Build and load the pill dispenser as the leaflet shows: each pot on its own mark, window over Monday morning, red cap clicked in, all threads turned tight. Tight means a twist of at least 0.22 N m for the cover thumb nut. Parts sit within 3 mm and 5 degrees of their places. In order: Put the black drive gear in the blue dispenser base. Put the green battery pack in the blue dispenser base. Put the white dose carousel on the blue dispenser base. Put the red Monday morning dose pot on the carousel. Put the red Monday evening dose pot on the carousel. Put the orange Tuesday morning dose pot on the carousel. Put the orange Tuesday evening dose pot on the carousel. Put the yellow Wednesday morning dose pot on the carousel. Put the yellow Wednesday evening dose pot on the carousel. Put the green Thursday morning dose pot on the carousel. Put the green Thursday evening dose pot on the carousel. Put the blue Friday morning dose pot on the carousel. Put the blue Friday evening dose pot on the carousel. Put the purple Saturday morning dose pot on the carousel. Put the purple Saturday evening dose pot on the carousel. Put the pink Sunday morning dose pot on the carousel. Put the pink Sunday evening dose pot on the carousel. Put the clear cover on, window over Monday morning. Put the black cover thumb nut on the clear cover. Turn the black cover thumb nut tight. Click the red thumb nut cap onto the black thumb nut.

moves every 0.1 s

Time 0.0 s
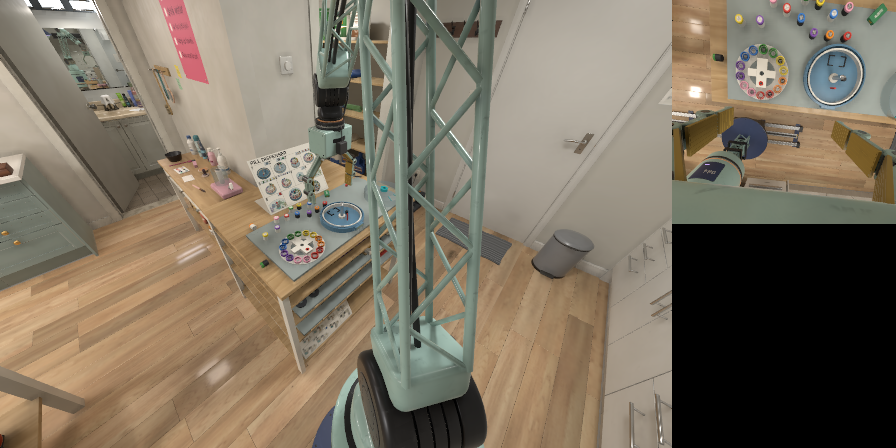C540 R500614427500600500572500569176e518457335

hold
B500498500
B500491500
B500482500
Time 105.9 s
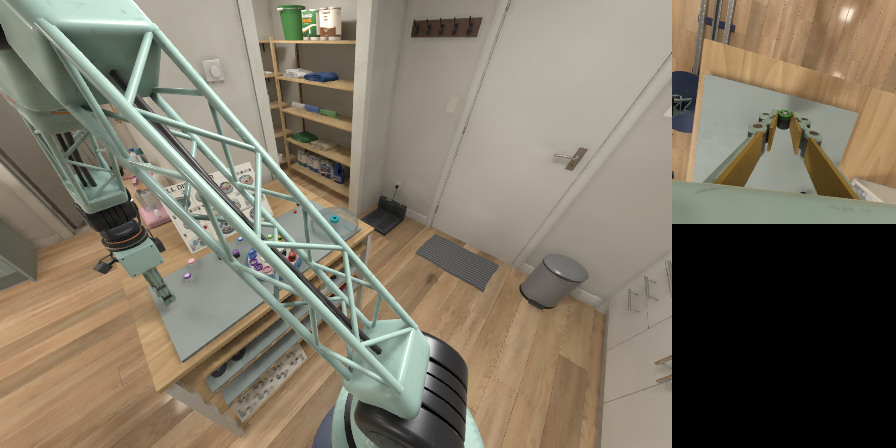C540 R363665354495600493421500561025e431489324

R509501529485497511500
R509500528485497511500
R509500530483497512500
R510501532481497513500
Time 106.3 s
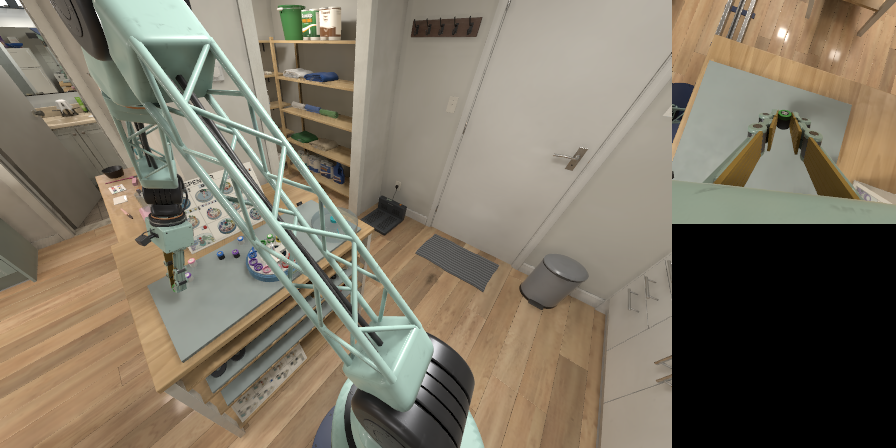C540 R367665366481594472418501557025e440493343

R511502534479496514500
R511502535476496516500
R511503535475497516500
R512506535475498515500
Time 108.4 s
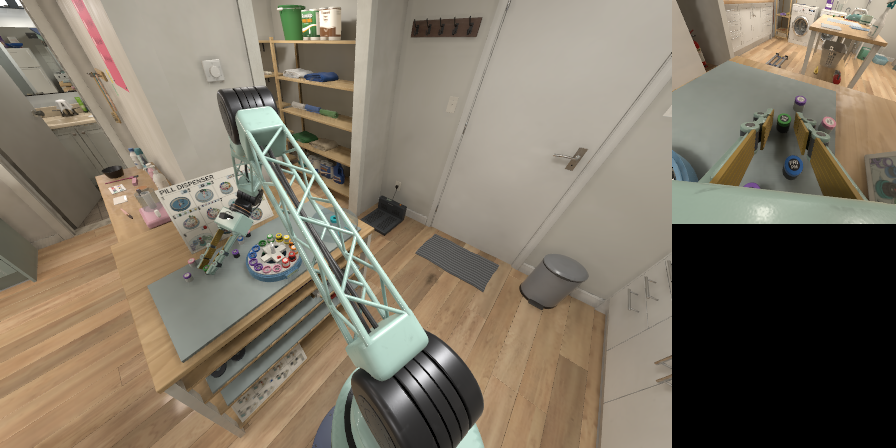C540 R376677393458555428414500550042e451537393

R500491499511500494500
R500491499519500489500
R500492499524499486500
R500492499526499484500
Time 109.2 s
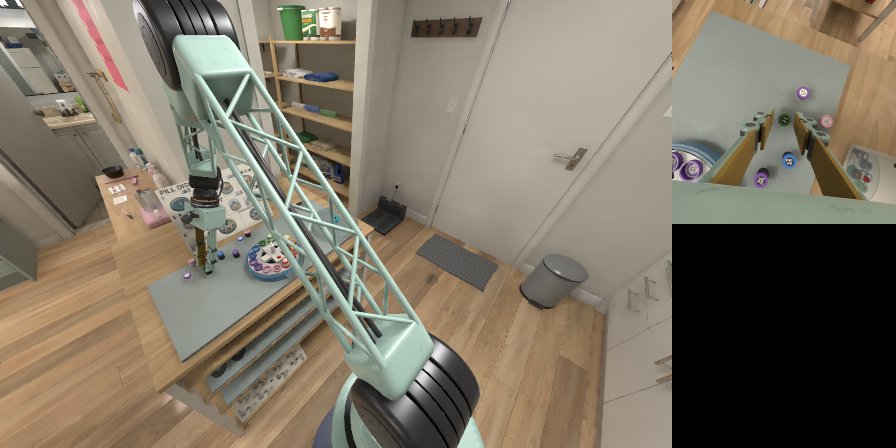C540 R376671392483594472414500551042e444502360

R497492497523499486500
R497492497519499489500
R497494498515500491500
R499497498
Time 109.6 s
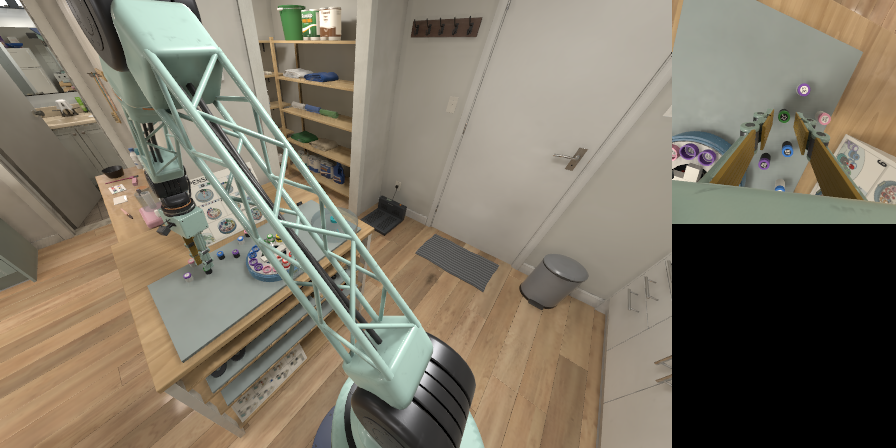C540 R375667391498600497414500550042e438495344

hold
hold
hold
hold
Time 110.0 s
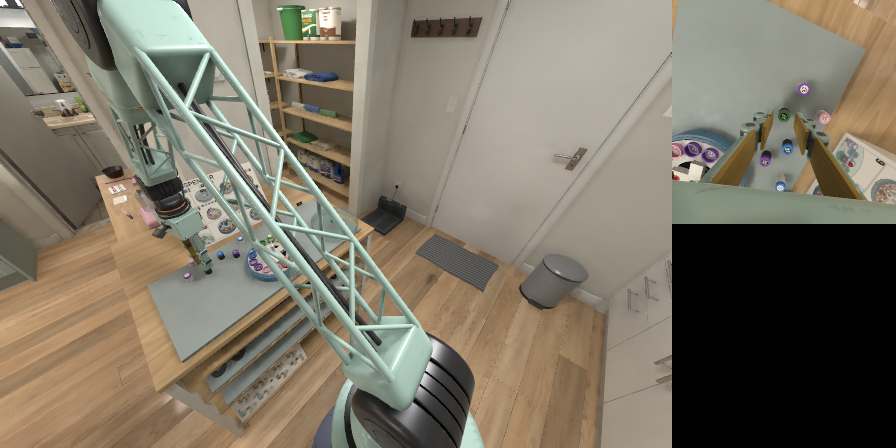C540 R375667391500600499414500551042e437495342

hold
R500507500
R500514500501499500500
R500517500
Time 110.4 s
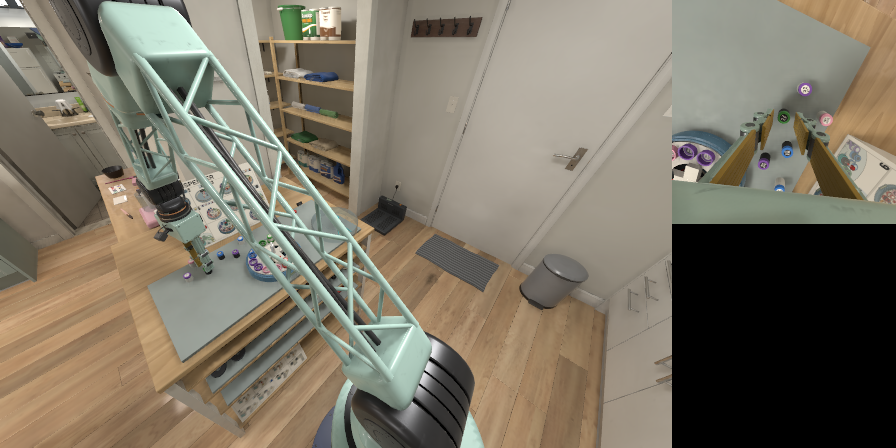C540 R375671391500600500413500550042e436496343

R501513500500500500500
R500509500
R500505500
R500502500
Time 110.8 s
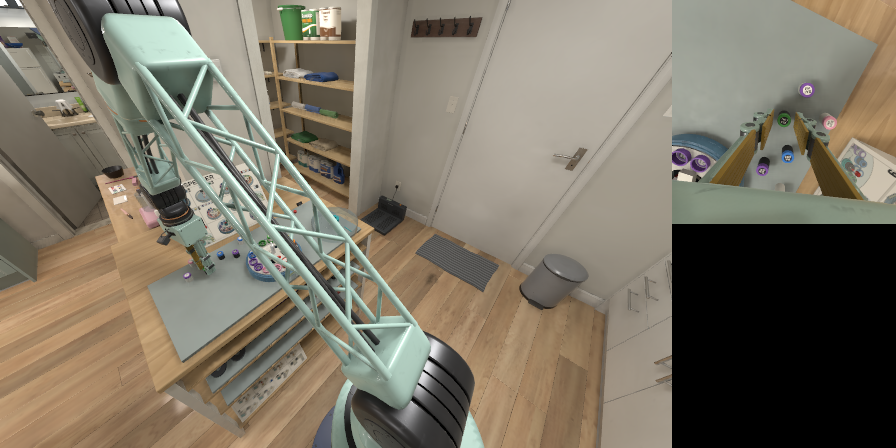C540 R375674391500600500413500550042e434499345

hold
hold
R500500500500500500479
hold
R500501500
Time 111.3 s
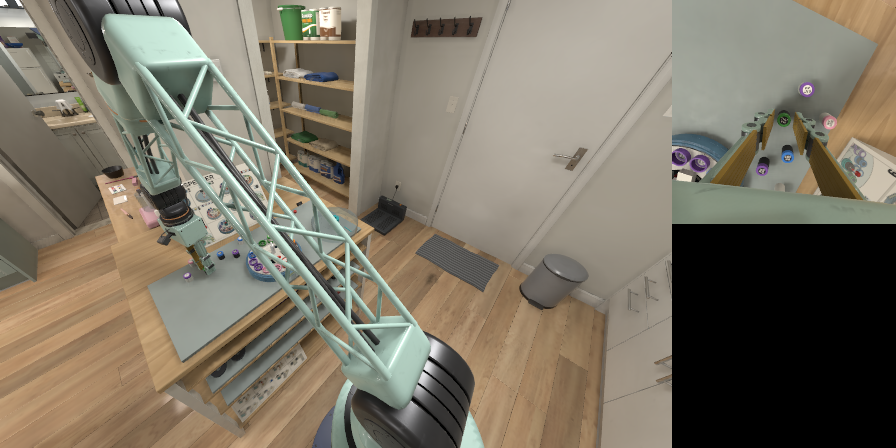C540 R375675391500600500413500550033e434499345

hold
hold
hold
hold
R500500500500500500495
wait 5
R500494500
R502486501
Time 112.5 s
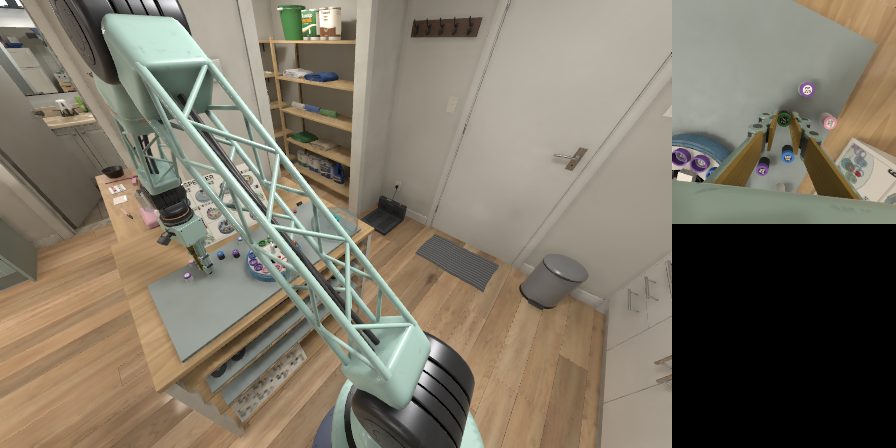C540 R375674391500600500413500550025e435498344

R510476506500501500500
R520472513
R532475521499502500500
R539481526499503499500
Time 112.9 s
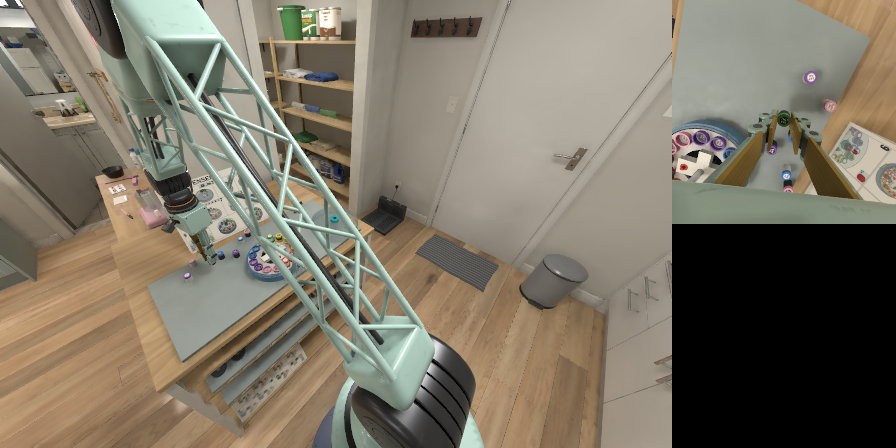C540 R383663396499600500414499551025e443491344

R543488529500504499500
R544492529500504499500
R545495529500504498500
R545496529500504498500
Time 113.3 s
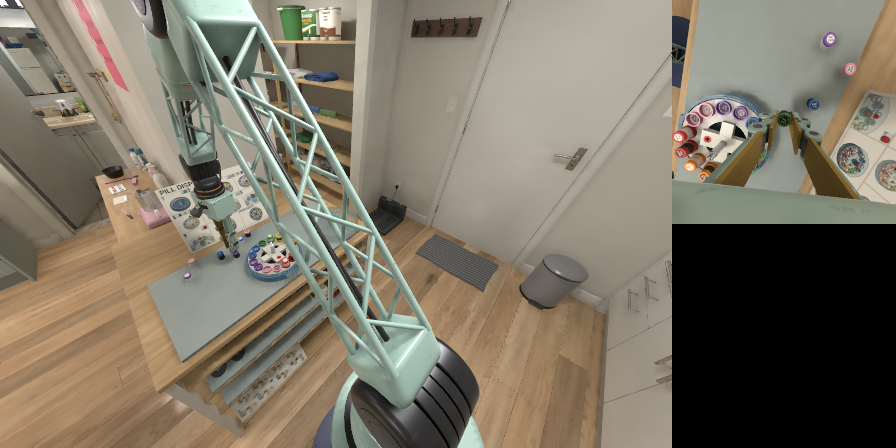C540 R401659408498600499417499556025e456487351

R544497528501503498500
R542498527501503499500
R535500524
R528501519501502498500
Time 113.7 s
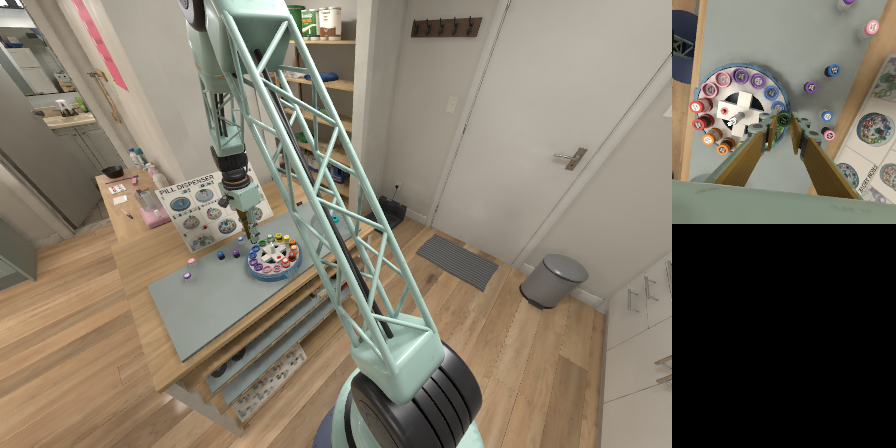C540 R419658419498600499420499560025e466485357

R517504511501501498500
R508506505
hold
R499502500
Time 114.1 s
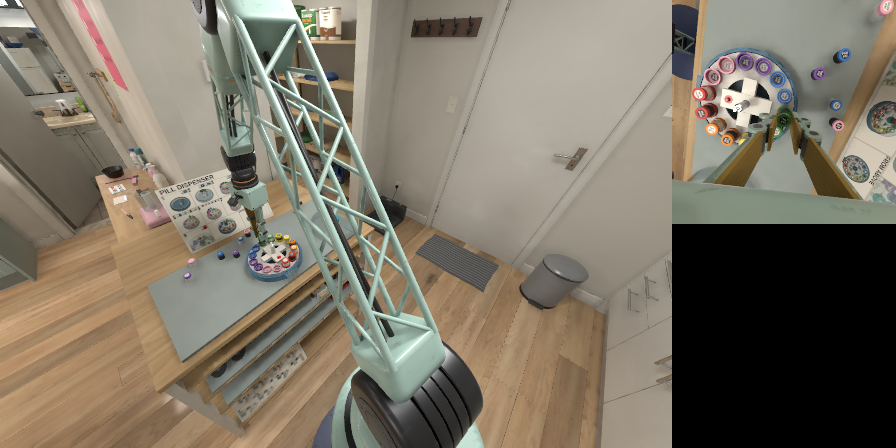C540 R424660422500600500420500560025e468486359

R499500500
hold
hold
hold
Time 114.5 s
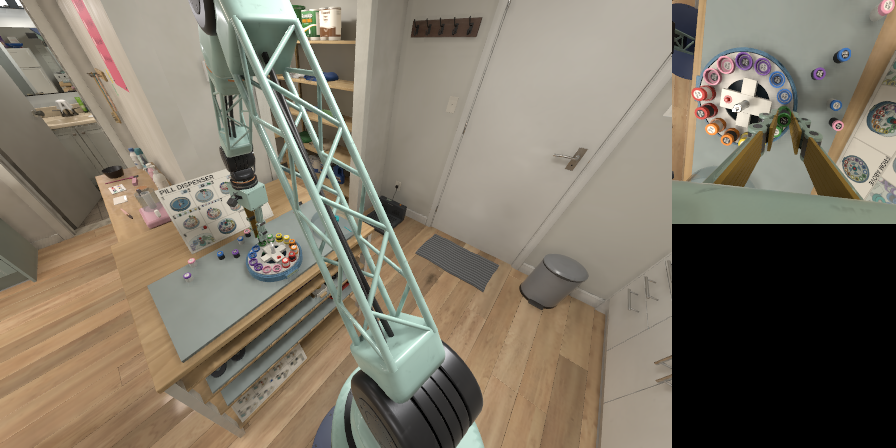C540 R424660422500600500420500560025e468486359

R500503499
R500507499
R500509499
R500508500
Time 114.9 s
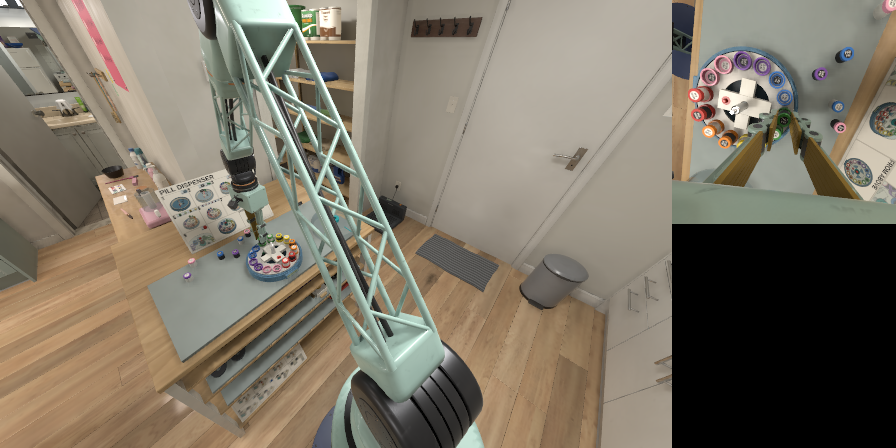C540 R424663422500600500420500560025e467487360

R500506500
R500506500
R500505500
R500503500500500500511
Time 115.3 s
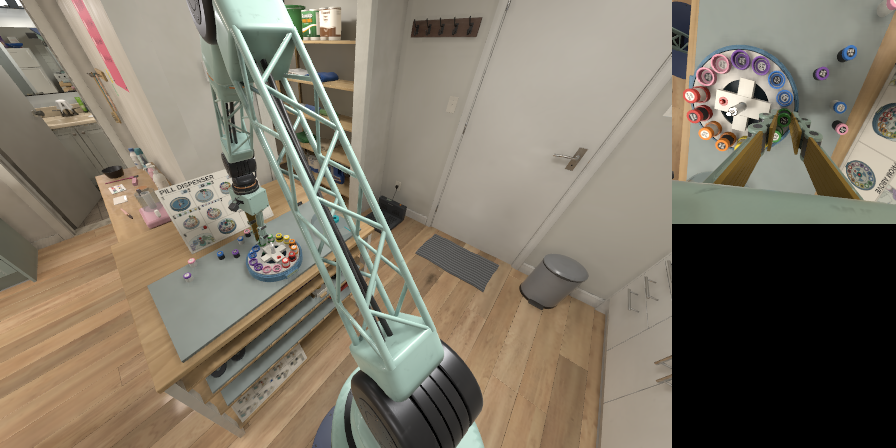C540 R424665422500600500420500560025e466488361

hold
hold
hold
R500499500
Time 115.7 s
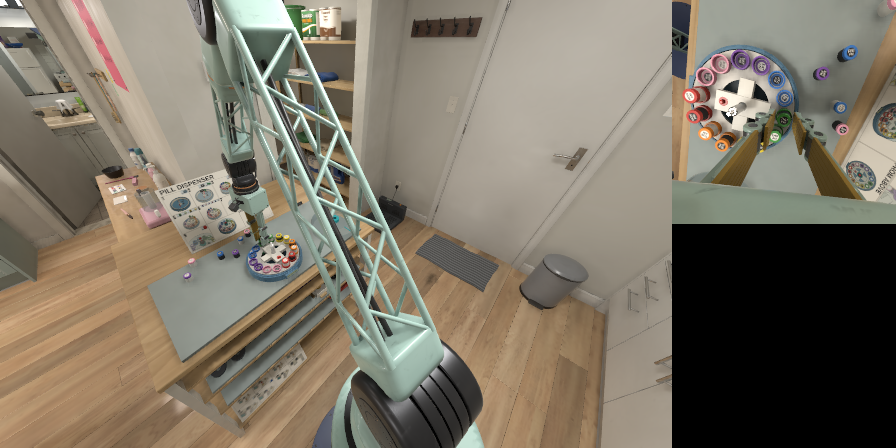C540 R424665422500600500420500560036e466489362

R500494500
R499487501500500500506
R490482504
R479482508500501500500
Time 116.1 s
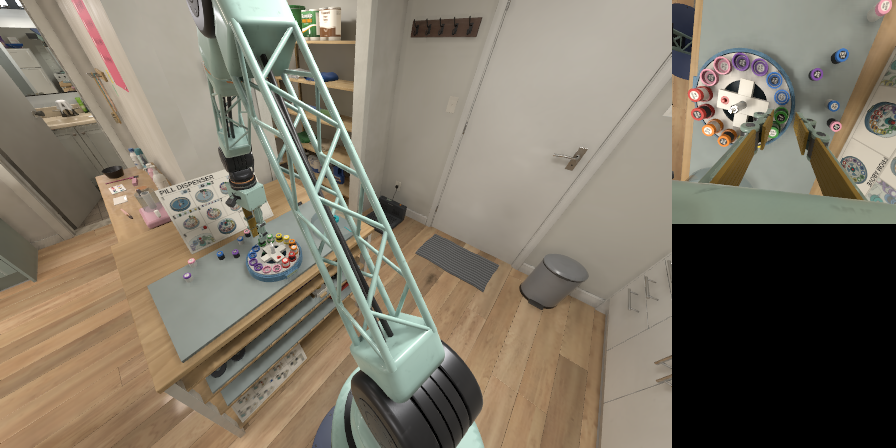C540 R421660423500600500420500560042e467487360

R465489513500502500500
R457498517499503500500
R453506518500503500500
R455512517
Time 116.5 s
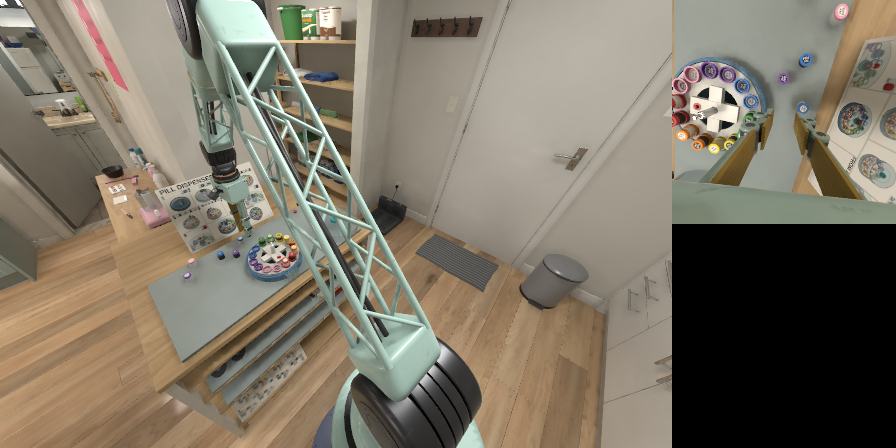C540 R404659430501600499423501564042e458493362

R464516513501501501500
R476521510501501501500
R489518505501501502500
R496512501
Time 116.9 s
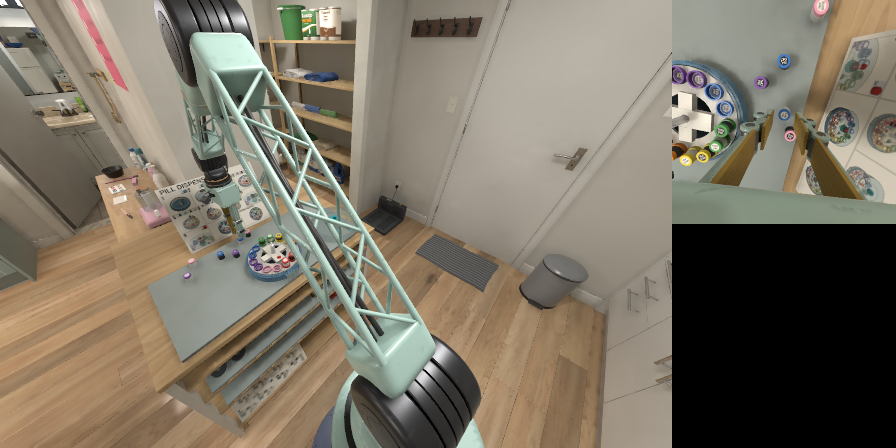C540 R395666433501600499424501564042e450503366

R499506500
R500503500
hold
hold
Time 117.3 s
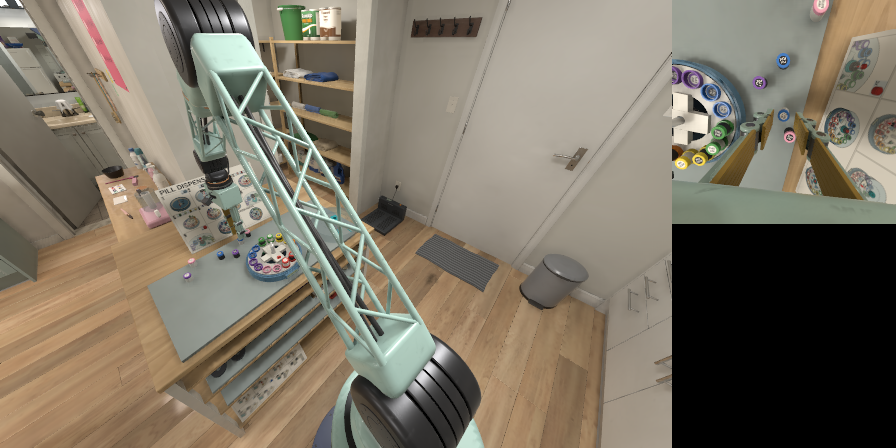C540 R395667433500600500424500564042e450503366

R500507500
R500514500
R500517500
R500514500
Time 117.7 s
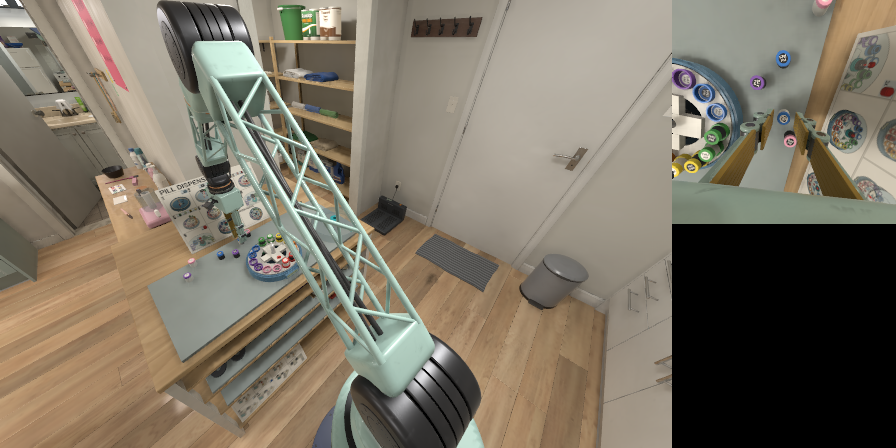C540 R395673433500600500424500564042e449506368

R500508500
R500505500
R500502500
hold
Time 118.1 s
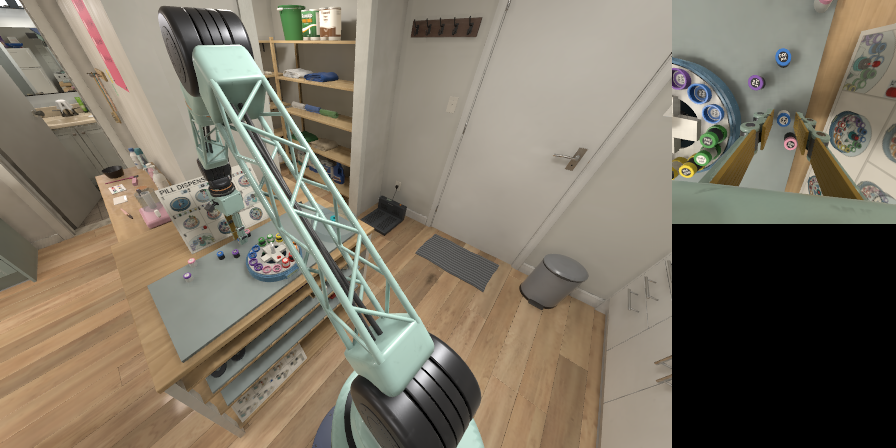C540 R395675433500600500424500564042e449507369

hold
R500500500500500500479
hold
hold
hold
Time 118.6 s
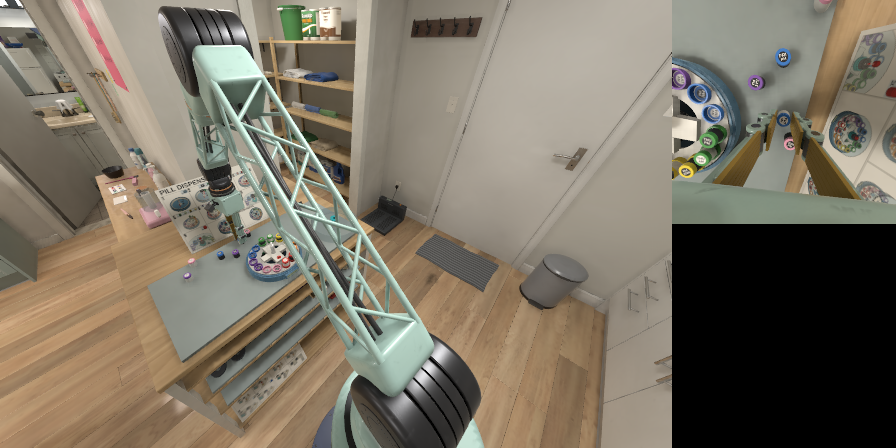C540 R395675433500600500424500564025e448507369

hold
hold
R500500500500500500495
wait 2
R500494500
R501486499
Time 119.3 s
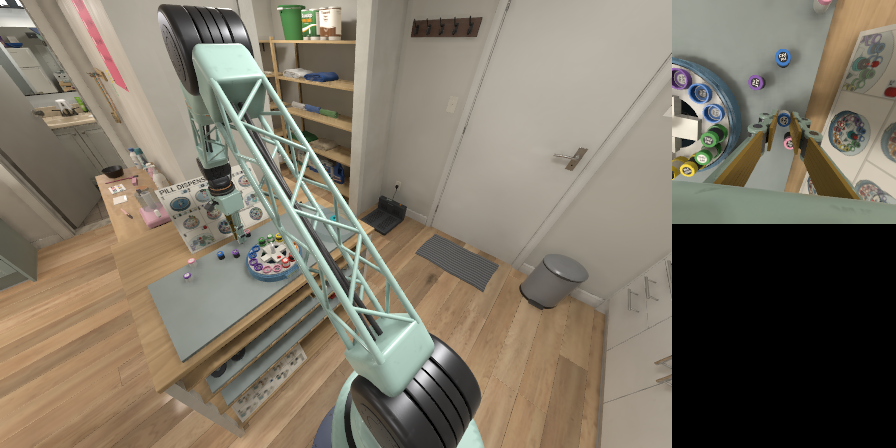C540 R395673433500600500424500564025e449507368

R506475495
R513469490500501500500
R524471481
R532479474499501499500
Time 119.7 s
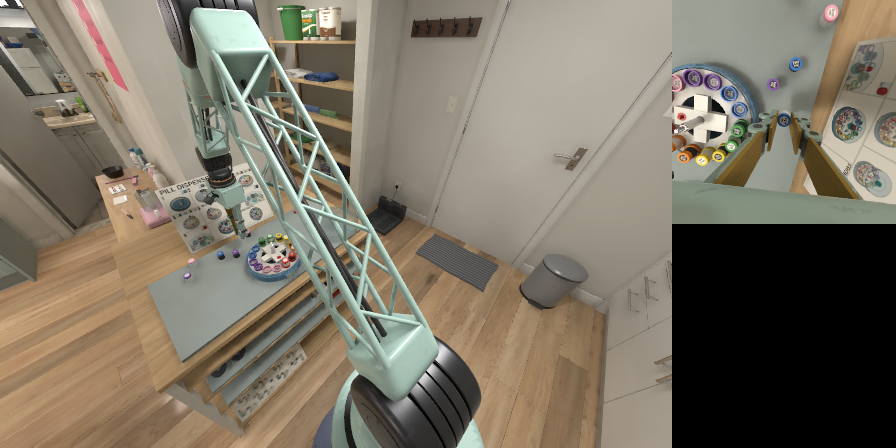C540 R402662428499600501424498565025e455496362

R536487471499502499500
R536492471
R531496475
R524500481
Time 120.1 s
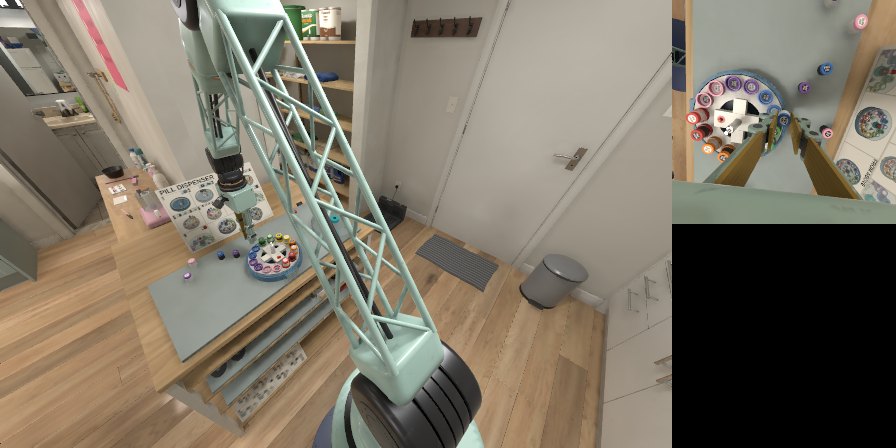C540 R416658416498600502425497566025e464485355

R515504488
R507506495
hold
R500502500499501499500
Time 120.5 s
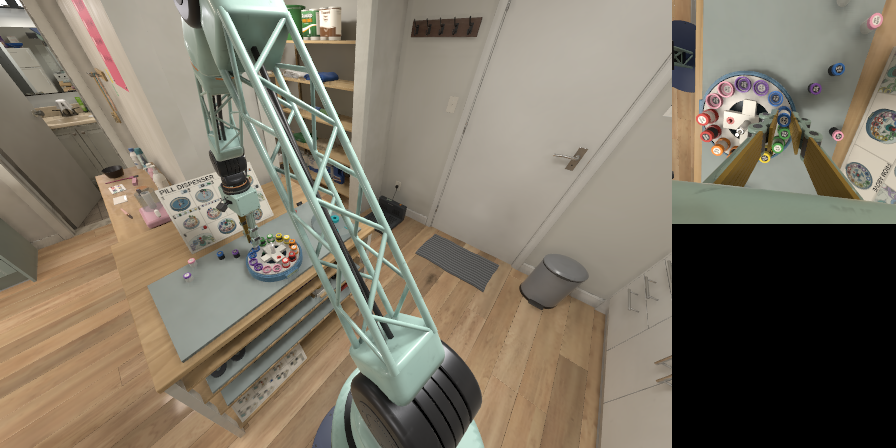C540 R419660414500600500425500567025e465484355

hold
R500501500500500500500
hold
hold
R500504500
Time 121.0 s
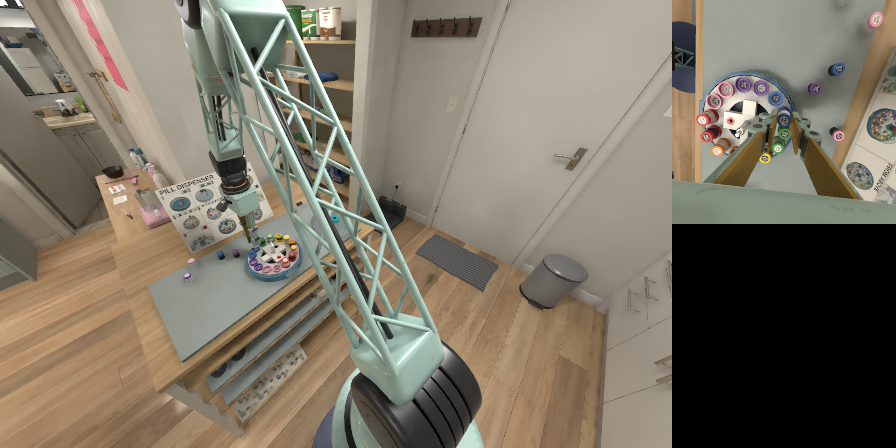C540 R419660414500600500426500567025e464484355

R500507499
R499509500
R499508500
R500507500
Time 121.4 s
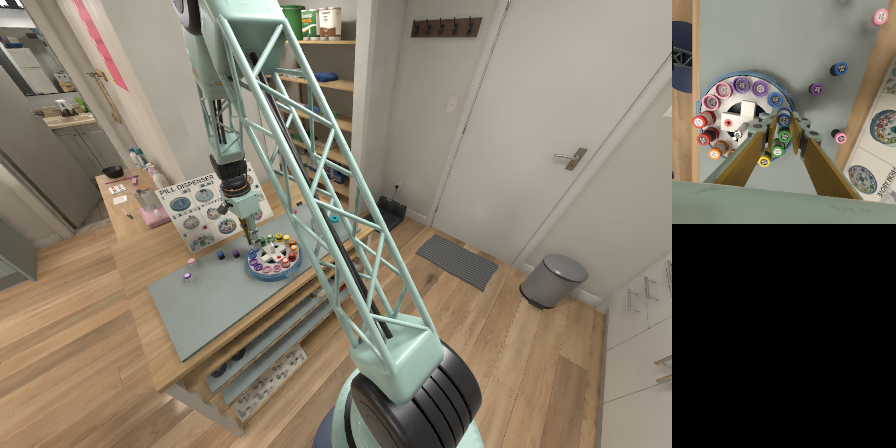C540 R418663414500600500426500567025e463486356

R500506500
R500504500
R500503500500500500511
hold
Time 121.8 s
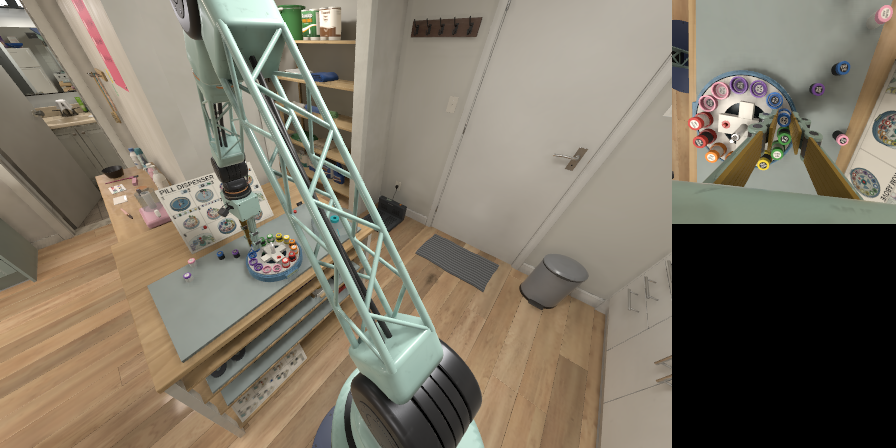C540 R419665414500600500426500567025e462487357

hold
hold
hold
hold
R500498500
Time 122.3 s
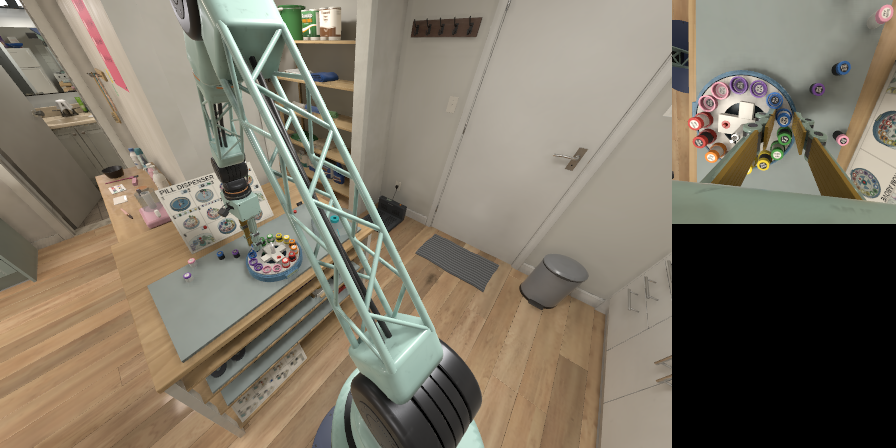C540 R419666414500600500426500567036e462487357

R500492500
R497485499500500500506
R485482498500498500500
R470484497500497500500
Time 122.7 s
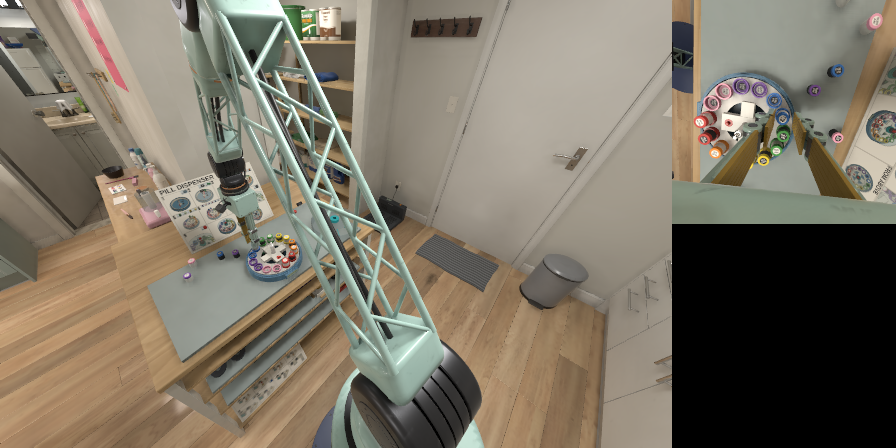C540 R416660413500600500425500566039e463485355

R455491496500495500500
R446498495500494500500
R443506495500493500500
R445510495500493500500
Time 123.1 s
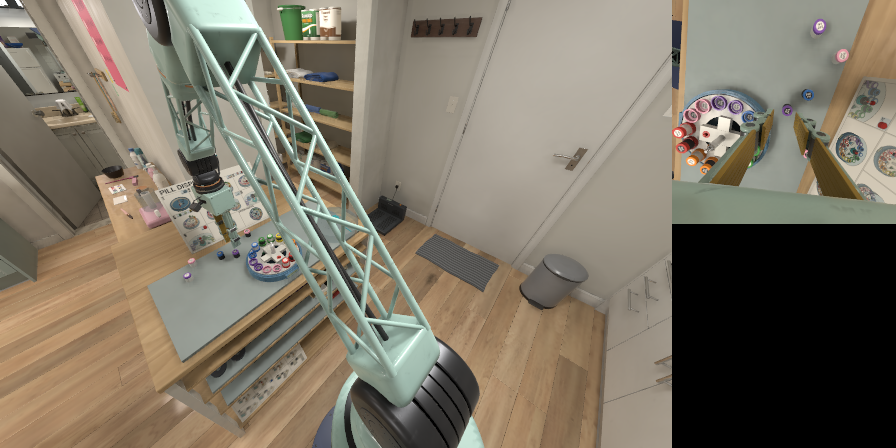C540 R395658412501600500420501560042e452490352

R455515496500495501500
R467519497500497502500
R483519499
R494514500501499503500
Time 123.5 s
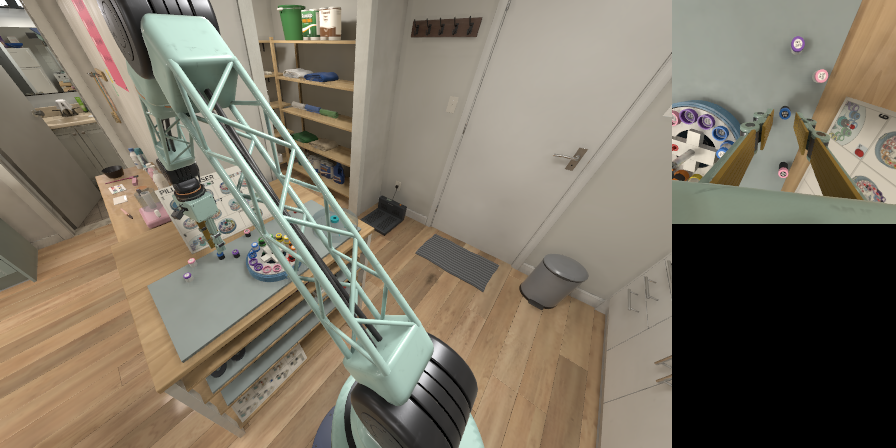C540 R381665410502600499417502555042e441499353

R500507500
R501503500
hold
R500500500500500500500
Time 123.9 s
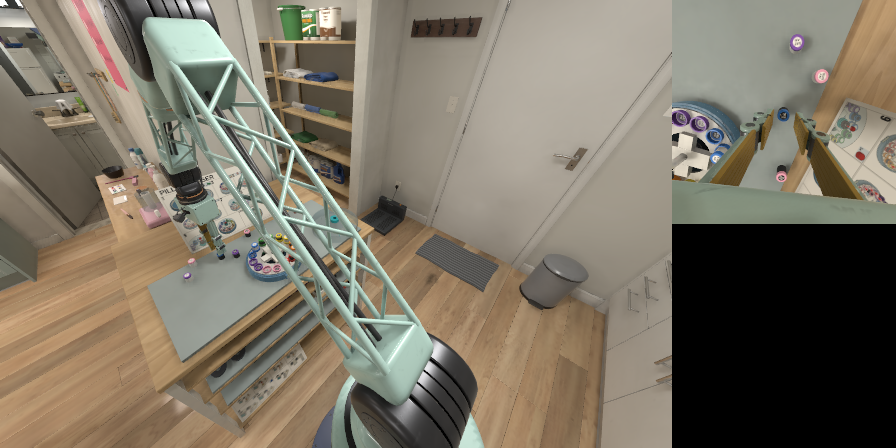C540 R380667410500600500416500555042e441499353

hold
hold
R500507500
R500514500
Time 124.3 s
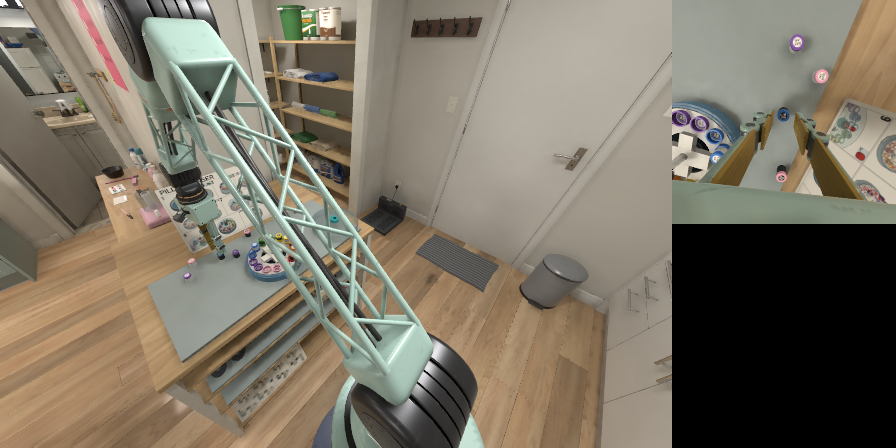C540 R380668410500600500416500555042e441500354

R500517500
R500513500
R500508500
R500506500
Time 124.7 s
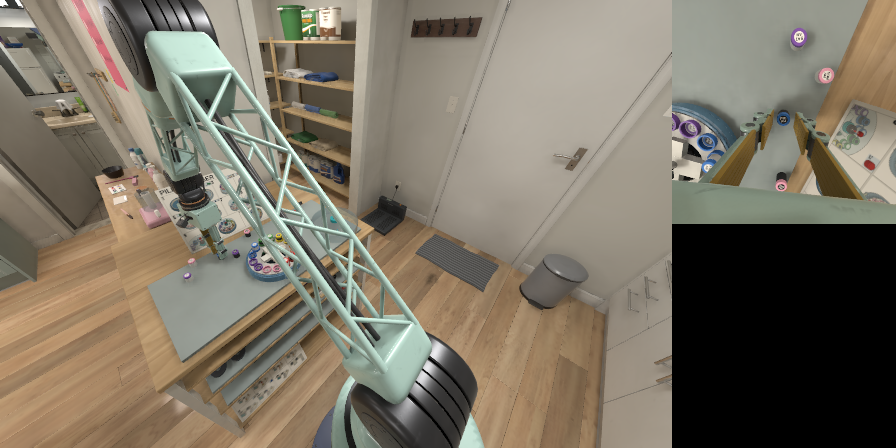C540 R380674410500600500416500555042e439503355

hold
hold
R500500499500500500479
hold
hold
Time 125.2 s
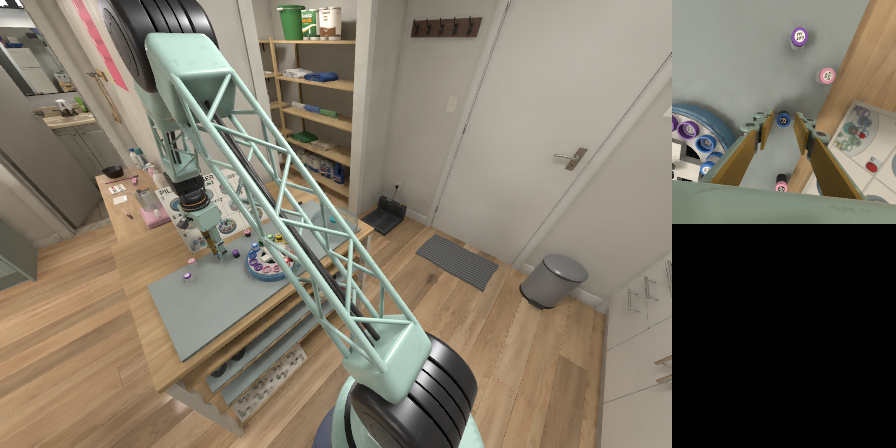C540 R380675410500600500416500555042e439503355

hold
hold
hold
hold
hold
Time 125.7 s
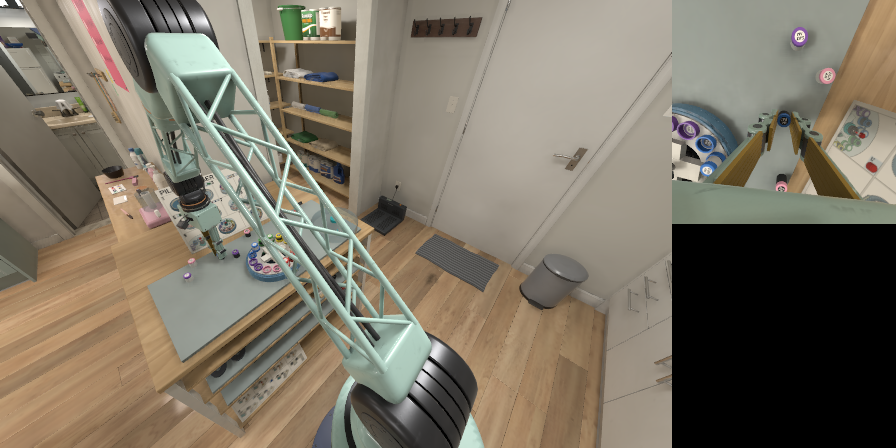C540 R380675410500600500416500555025e439503355

hold
hold
R501493500500500500495
R503484500
R512473498500499500500
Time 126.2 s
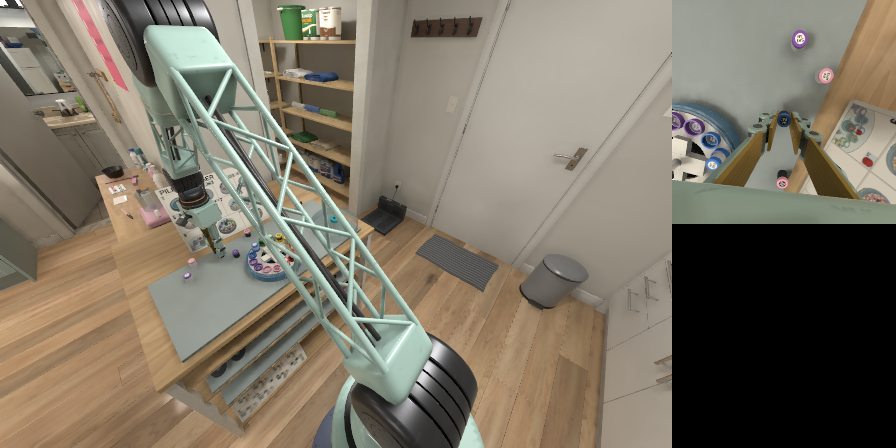C540 R381670410500600500416500555025e440501354

R523468497500498500500
R538472495499496500500
R549480493499496499500
R554489492499496499500
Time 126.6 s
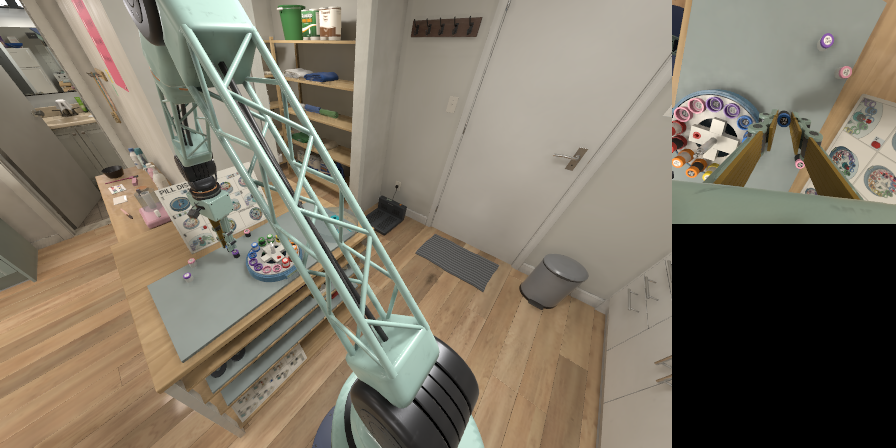C540 R398660407498600501414498550025e452489350

R553493492499496498500
R546497494499496498500
R536500495
R523503497499499497500
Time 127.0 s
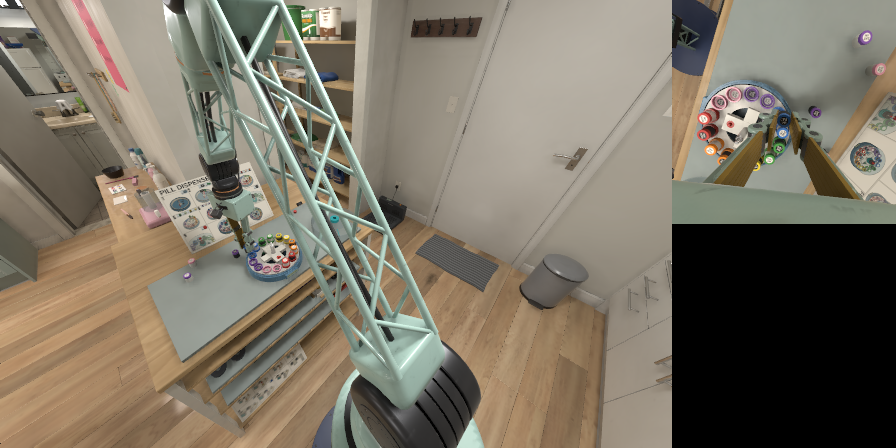C540 R416659405498600501411498546025e463481349

R511506499
R503506500
hold
hold
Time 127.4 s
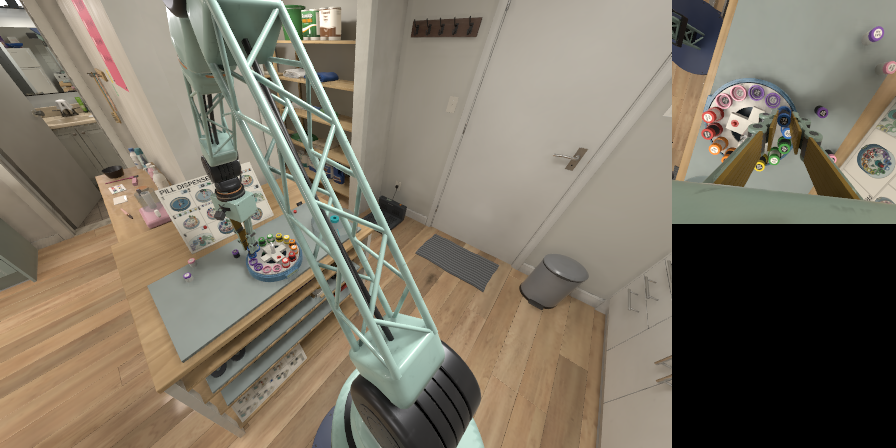C540 R418660405500600500411500546025e463482350

hold
R500504499
R500507498
R500509498
